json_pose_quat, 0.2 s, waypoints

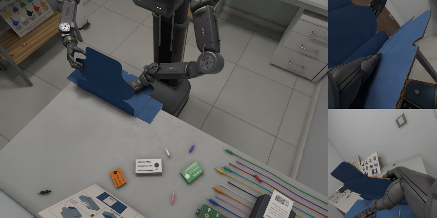R 487 -132 957, -6 96 -28, 99 8 9, 48, tips 12 9 104, 18 69 105, 3 70 105, -11 72 102, -23 72 92. L 434 54 760, 31 -21 -93, -76 54 -38, 25, tips 47 -87 63, 22 -120 81, 4 -129 85, -15 -121 83, -34 -104 71. Base. Camera 919 529 1740, -44 -23 -86, -51 86 3
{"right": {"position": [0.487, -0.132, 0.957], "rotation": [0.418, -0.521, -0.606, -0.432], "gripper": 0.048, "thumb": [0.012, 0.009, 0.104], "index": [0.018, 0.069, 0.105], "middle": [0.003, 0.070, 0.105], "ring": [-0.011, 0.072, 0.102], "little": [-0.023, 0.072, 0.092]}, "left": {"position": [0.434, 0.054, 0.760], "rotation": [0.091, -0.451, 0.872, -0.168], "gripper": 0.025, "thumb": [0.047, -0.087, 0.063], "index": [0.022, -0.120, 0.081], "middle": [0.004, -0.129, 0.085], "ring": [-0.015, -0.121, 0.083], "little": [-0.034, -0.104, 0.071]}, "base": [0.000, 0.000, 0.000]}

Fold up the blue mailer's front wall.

{"right": {"position": [0.538, -0.135, 0.968], "rotation": [0.490, -0.561, -0.541, -0.391], "index": [0.018, 0.070, 0.105], "ring": [-0.011, 0.070, 0.102]}, "left": {"position": [0.432, 0.055, 0.752], "rotation": [0.079, -0.453, 0.875, -0.153], "gripper": 0.010, "thumb": [0.047, -0.087, 0.062], "index": [0.022, -0.116, 0.086], "middle": [0.004, -0.118, 0.096], "ring": [-0.014, -0.116, 0.087], "little": [-0.034, -0.104, 0.070]}}
